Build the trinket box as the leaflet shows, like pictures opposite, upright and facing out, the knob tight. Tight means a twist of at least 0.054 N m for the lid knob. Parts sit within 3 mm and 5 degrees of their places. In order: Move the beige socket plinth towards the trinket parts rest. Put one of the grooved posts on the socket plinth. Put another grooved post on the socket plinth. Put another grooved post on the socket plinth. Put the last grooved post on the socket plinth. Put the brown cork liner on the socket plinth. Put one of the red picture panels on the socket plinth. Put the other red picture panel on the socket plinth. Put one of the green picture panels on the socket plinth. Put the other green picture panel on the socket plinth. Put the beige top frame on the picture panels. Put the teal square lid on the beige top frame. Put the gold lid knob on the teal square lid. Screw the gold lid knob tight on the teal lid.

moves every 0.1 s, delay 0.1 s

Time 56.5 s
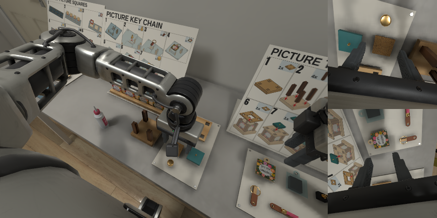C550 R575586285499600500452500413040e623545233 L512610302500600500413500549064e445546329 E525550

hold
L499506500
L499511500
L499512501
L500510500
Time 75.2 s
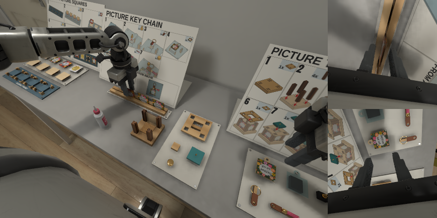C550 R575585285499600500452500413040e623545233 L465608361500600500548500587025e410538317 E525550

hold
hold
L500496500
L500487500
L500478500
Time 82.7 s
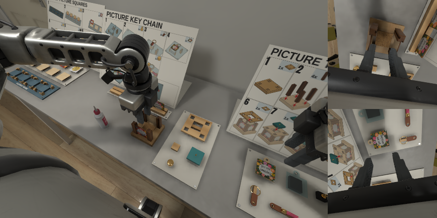C550 R575586285499600500452500413040e623545233 L488597324500600500549500587028e416537320 E525550

L519498544
L517500541501499499500
L514503534e519498508
L508508520
L503511507
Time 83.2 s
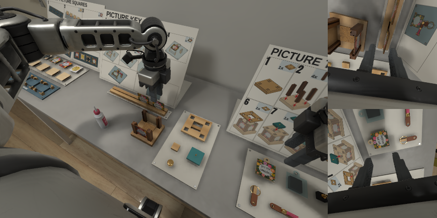C550 R575586285500600500452500413040e623545233 L496598343500600500548500588028e426537325 E525550

L500508501
hold
hold
L500501500
L500506500
L500511500
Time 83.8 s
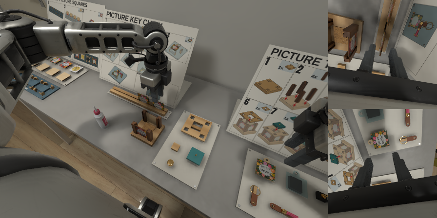C550 R575586285499600500452500413040e623545233 L496601344501600500548500588028e426539325 E525550

L500515500
L500517500
L500515500
L500510500
L500505500
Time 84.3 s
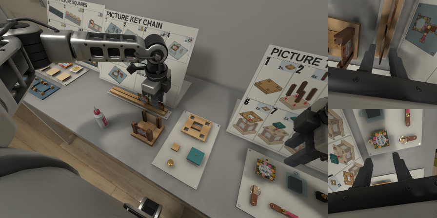C550 R575586285499600500452500413040e623545233 L496608344501600500548500588028e427542325 E525550

hold
hold
L500500500500500501472
hold
hold
hold
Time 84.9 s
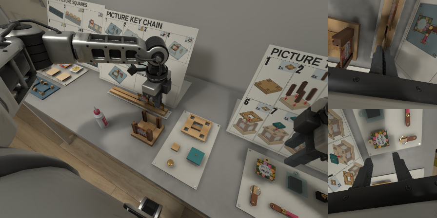C550 R575586285499600500452500413040e623545233 L496609344500600500548500588002e427542325 E525550

L500498500
L500492500
L500485500
L500480500500497500500
L500478500500491500500
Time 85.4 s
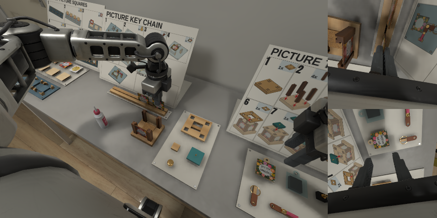C550 R575586285499600500452500413040e623545233 L496605344500600500548500588002e427541325 E525550

L500476499500481501500
L499476496500473502500
L500478490500468502500
L499482483500466502500
L498487478500466502500
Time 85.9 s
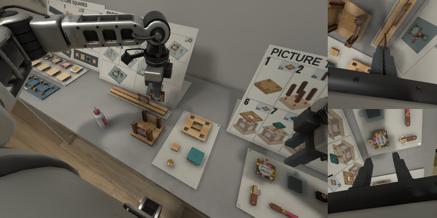C550 R575586285499600500452500413040e623545233 L496593342498600500511500599002e427536325 E525550

L498491474499466502500e499494500
L498495473499466502500
L498497473499466502500
L498498473498466502500
L498500473498467502500
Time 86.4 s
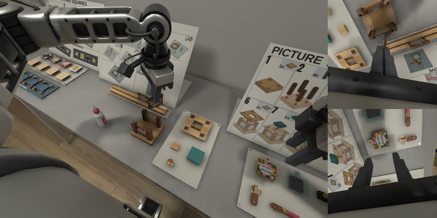C550 R575585285499600500452500413040e623545233 L495587328495600497449500586002e425533325 E525550

L499503476499470501500
L499505481499475501500
L499508489499484501500
L500509496499491500500
L500506499
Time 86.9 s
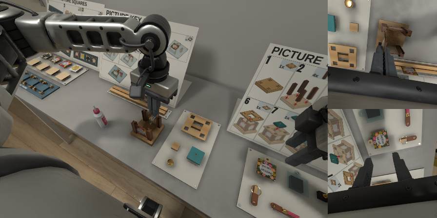C550 R575585285499600500452500413040e623545233 L494589317495600493415500552002e425535325 E525550

L500502500
hold
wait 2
L500502500
L500504500
L500504501
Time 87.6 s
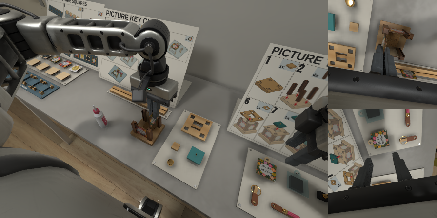C550 R575585285499600500452500413040e623545233 L494591317496600492413500549002e424536325 E525550

L501503501
L501502501
L500503500501500500500
L500504499502500499500
L500505499503500498500
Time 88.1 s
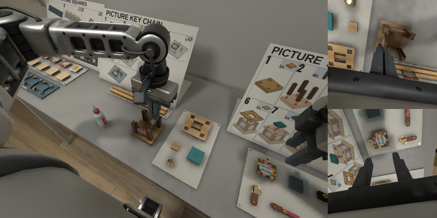C550 R575585285499600500452500413040e623545233 L494593317496600493413500549002e425537325 E525550

L499505499503500498500
L499505499503500498500
L499505499503500498500
L500506500
L500506500501500499500
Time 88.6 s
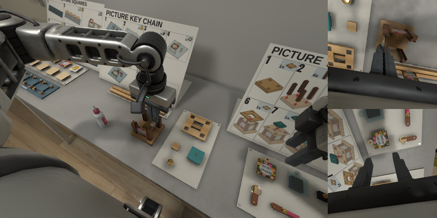C550 R575585285499600500452500413040e623545233 L494595316499600498413500549002e423538324 E525550

L500505500501500500500
L500505499
L500506500
L500506500
L500506500
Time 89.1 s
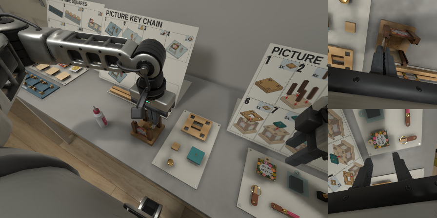C550 R575585285499600500452500413040e623545233 L494599316500600500413500549002e423539323 E525550

L500505500
L500505500
L500506500
L500506500
L500506500
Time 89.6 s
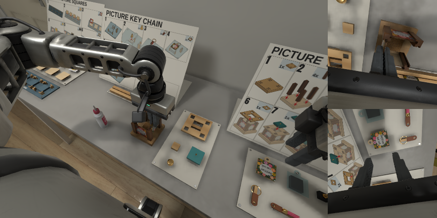C550 R575585285499600500452500413040e623545233 L494602316500600500413500549002e423541323 E525550

L500505500
L500505500
L500506500
L500506500
L500505500
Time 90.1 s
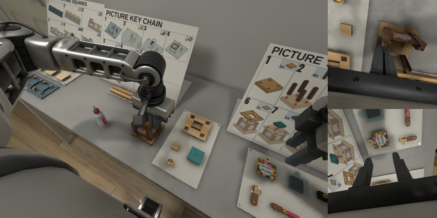C550 R575585285499600500452500413040e623545233 L494605316500600500413500549002e423542323 E525550

L500504500
hold
L500501500
hold
hold
L500501500500500500526
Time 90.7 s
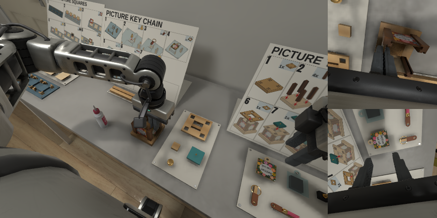C550 R575585285499600500452500413040e623545233 L494606316500600500413500549002e423543323 E525550

hold
hold
hold
L500496500e500495500
L500488500e499490501
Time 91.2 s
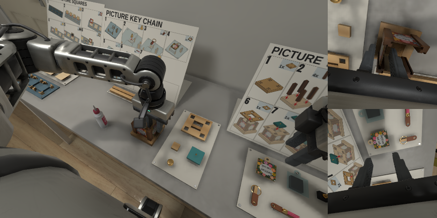C550 R575585285499600500452500413040e623545233 L494607316500600500413500549028e423543323 E525550

L499481503500497500500
L497478508500488500500
L495479514500479500500
L492487522500470500500
L490494529500465500500
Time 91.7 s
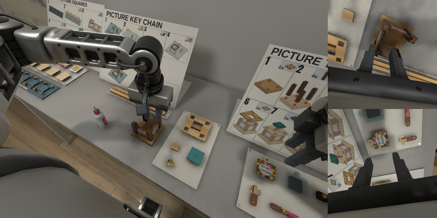C550 R575585285499600500452500413040e623545233 L492597321500600500404500528028e421539323 E525550

L489498531500464500500
L488498530500464500500
L488498530500464500500
L489499531500464500500
L489500531500464500500e498497499
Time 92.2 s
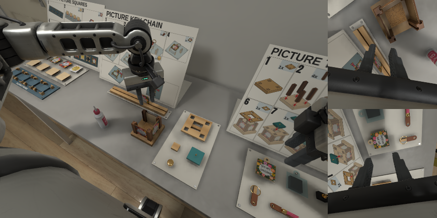C550 R575585285499600500452500413040e623545233 L486596338500600500408500460028e416538320 E525550

L489500530500464501500e499495500
L490501528501466501500e500500500
L492505522501472500500e500501500
L495509512500482500500e500502500
L498509505500491500500
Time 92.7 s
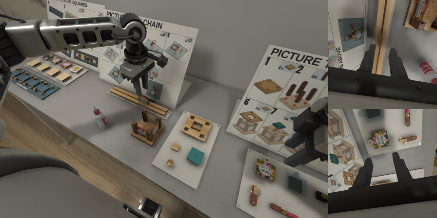C550 R575586285499600500452500413040e623545233 L481597352500600500447500415028e416538320 E525550

L500506501
hold
L500500500500500500500
hold
L500502500
L501507500
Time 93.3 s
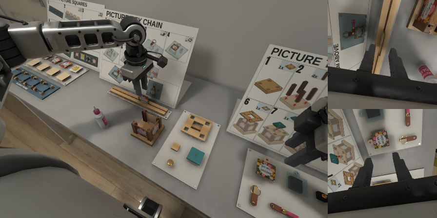C550 R575585285499600500452500413040e623545233 L480600352500600500451500413028e416538320 E525550

L501512500
L500516501
L500517500
L500513500
L500509500
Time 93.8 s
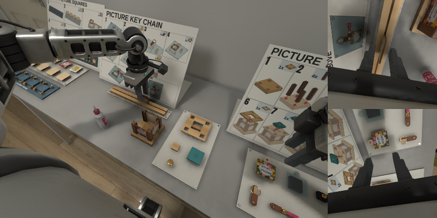C550 R575585285499600500452500413040e623545233 L481607352500600500451500413028e417541320 E525550

hold
hold
hold
L500500500501500500472
hold
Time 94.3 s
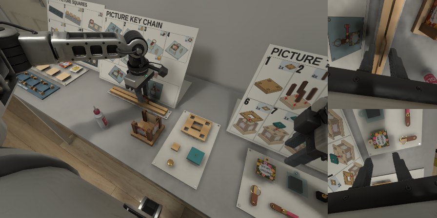C550 R575585285499600500452500413040e623545233 L481608352500600500451500413026e417542321 E525550

hold
hold
L500497500
L500489500
L500482500500501500500
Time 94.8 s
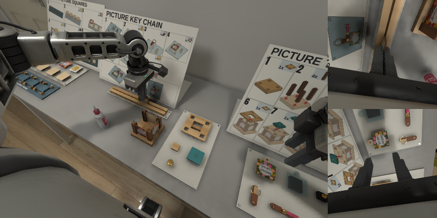C550 R575585285499600500452500413040e623545233 L481607352500600500451500413002e417542320 E525550

L500479500499505500500
L500477500499512500500
L500475498499522499500
L500476493499530498500
L500480486499533499500
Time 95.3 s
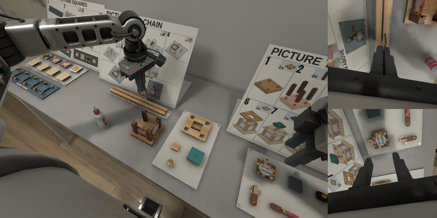C550 R575585285499600500452500413040e623545233 L481595351501600499431500427002e416538320 E525550

L500484480498533499500
L500489475498534499500
L500493473498534500500
L500496473498534500500e494495497
L500498472498534500500
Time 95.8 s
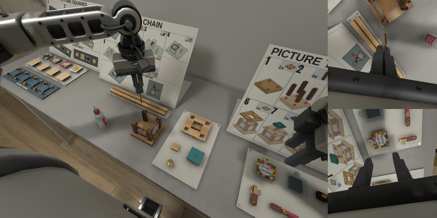C550 R575585285499600500452500413040e623545233 L481588339501600496401500483002e412535318 E525550

L500499472498534500500
L499501474497532500500
L499503478498528500500
L499506483499521500500
L499509491499513501500
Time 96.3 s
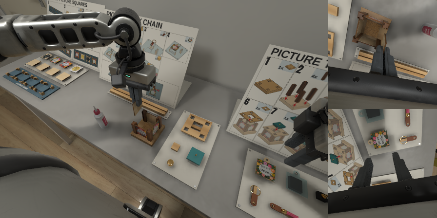C550 R575586285499600500452500413040e623545233 L481589326497600493409500541002e411535317 E525550

L500508497499507501500
L500505500
hold
L500500500
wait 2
L501501500
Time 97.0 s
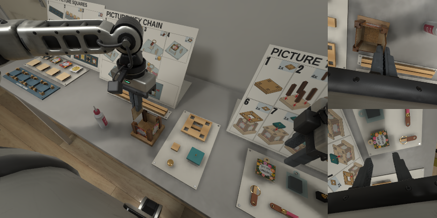C550 R575586285499600500452500413040e623545233 L480591324496600492413500549002e411536318 E525550

L501503500
L500504500
L500503501
L500503501
L500503501501500499500
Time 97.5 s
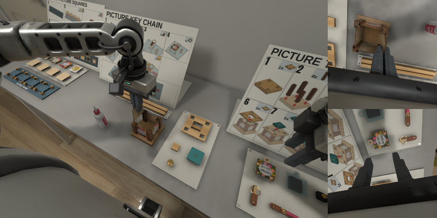C550 R575586285499600500452500413040e623545233 L481593324496600492413500549002e412537318 E525550

L500504500502500498500
L499505499503500498500
L499505498503500498500
L500505499503500498500
L500505499503500499500
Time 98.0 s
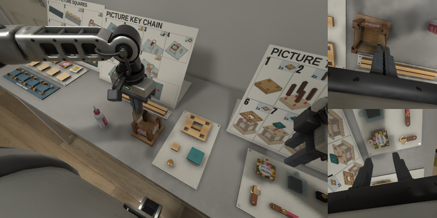C550 R575586285499600500452500413040e623545233 L481596324499600497413501549002e409538316 E525550

L499505499502500499500
L499506500502500499500
L500506500
L500506500
L500505500
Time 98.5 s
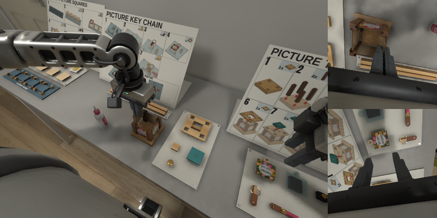C550 R575586285499600500452500413040e623545233 L480599324500600500413500549002e409539315 E525550

L500505500
L500506500
L500506500
L500506500
L500505500
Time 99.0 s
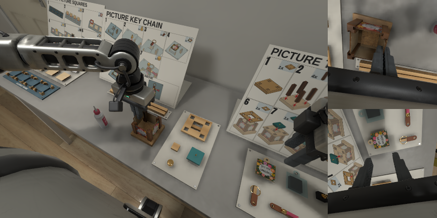C550 R575586285499600500452500413040e623545233 L480601324500600500413500549002e409540315 E525550

L500505500
L500506500
L500506500
L500505500
L500505500
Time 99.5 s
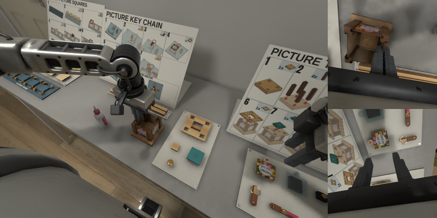C550 R575586285499600500452500413040e623545233 L480605324500600500413500549002e409541315 E525550

L500506500
L500506500
L500505500
hold
hold
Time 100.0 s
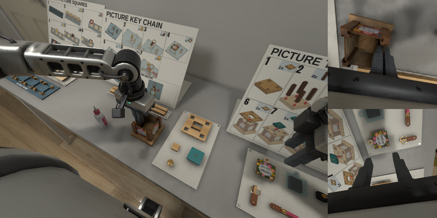C550 R575586285499600500452500413040e623545233 L480607324500600500413500549002e409542315 E525550

L500501500500500500540
L500501500500500500540
L500500500500500500540
L500500500500500500538
hold
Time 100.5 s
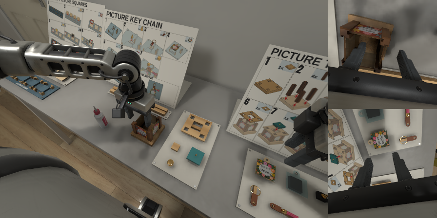C550 R575586285499600500452500413040e623545233 L480607324500600500413500549077e409542315 E525550

hold
L500498500
L500492500
L501484500
L507479500e505491505
L516478500
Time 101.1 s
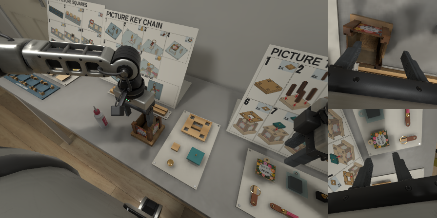C550 R575586285499600500452500413040e623545233 L480604324500600500413500549080e409541316 E525550

L531486499
L543494499
L549499498
L549501498
L549502499
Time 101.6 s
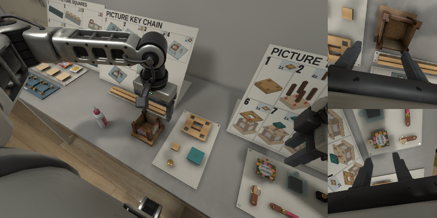C550 R575585285500600500452500413040e623545233 L501598323500600500413500549080e432541327 E525550

L549503499
L549506499e547501506
L546509498e545502502
L537516499
L525523499
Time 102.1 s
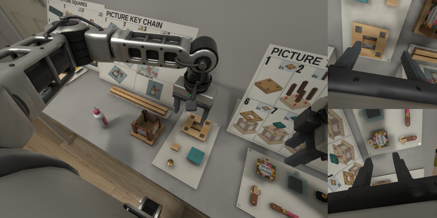C550 R575585285500600500452500413040e623545233 L527601323500600500413500549080e457544329 E525550

L512522500
L503516500
L500508501
hold
L500500500
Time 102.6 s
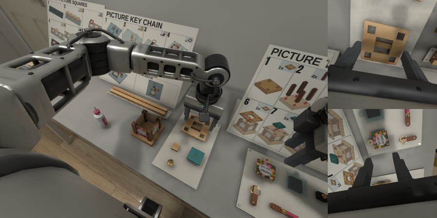C550 R575586285499600500452500413040e623545233 L532609323500600500413500549080e460547328 E525550

hold
L499501500500499500530
L499505500
L500508500500500500500
L500510500
L499511500
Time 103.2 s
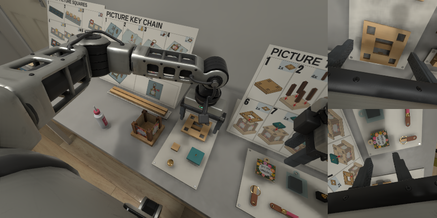C550 R575586285499600500452500413040e623545233 L532611323500600500412500548110e460548328 E525550

L499510500
L500507500
L500504500
hold
L500500500
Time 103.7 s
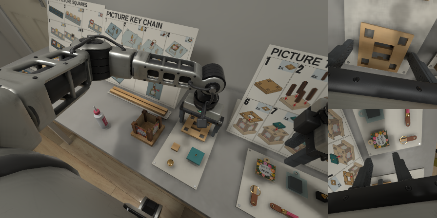C550 R575586285499600500452500413040e623545233 L531616323500600500413500548110e460550328 E525550

hold
L500500500500500500474
hold
hold
L500500500500500500494
L500498500
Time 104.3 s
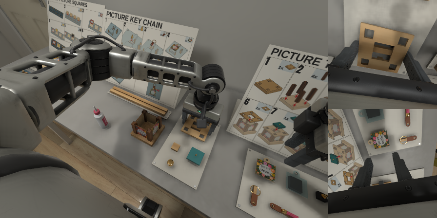C550 R575586285499600500452500413040e623545233 L531616323500600500413500548087e460550328 E525550

L500490500
L499480500
L492469499
L482463499
L468469499
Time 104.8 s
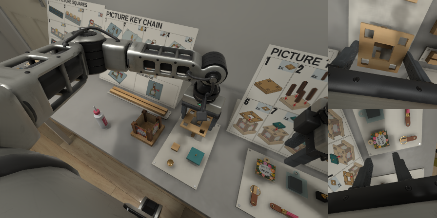C550 R575586285499600500452500413040e623545233 L529605322501600500413500548087e458547329 E525550

L455481498
L448489497
L446494497
L447498497
L451500497
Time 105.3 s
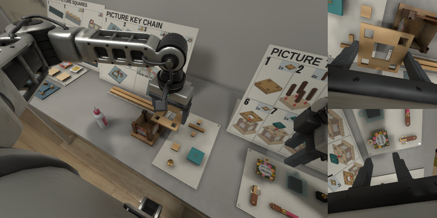C550 R575586285499600500452500413040e623545233 L503597321501600501413500548087e434541327 E525550

L460502498
L471505498
L484508499
L494510500
L499507500
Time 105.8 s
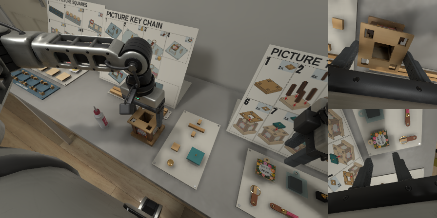C550 R575586285499600500452500413040e623545233 L487599320500600500413500549087e415540320 E525550

hold
hold
L500500500
L500502501
L500503501
L500504500
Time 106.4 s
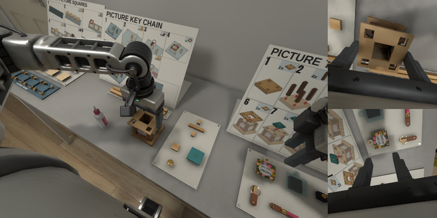C550 R575586285499600500452500413040e623545233 L487601320500600500413500548087e415541319 E525550

L500505500
L500505500
L500504500
hold
L500501500
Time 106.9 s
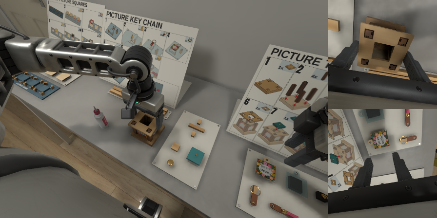C550 R575586285499600500452500413040e623545233 L487603320500600500413500549087e415542319 E525550

hold
hold
L500501500500500500523
hold
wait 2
L500498500
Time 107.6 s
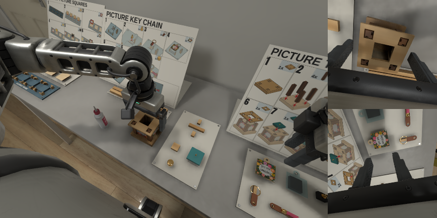C550 R575586285499600500452500413040e623545233 L487604320500600500413500548110e415542319 E525550

L500492500
L503486498e503490503
L514485491500501500500e514492509
L526488483
L534494478
